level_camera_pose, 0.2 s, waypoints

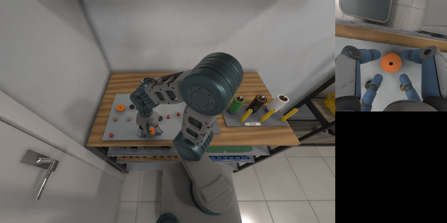R -93 632 325, 0 100 0, -81 0 58, 64, tips 0 -42 157, 42 0 158, 0 41 158, -41 0 158. Base. Head 2 55. Camera 686, 0 82 57, 100 0 0
R477658331500600500419500558064t500500500i500500500m500500500r500500500 B500500500 E500500

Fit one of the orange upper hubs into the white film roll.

R477661331500600500419500558054t500505500i495500500m500494500r506500500
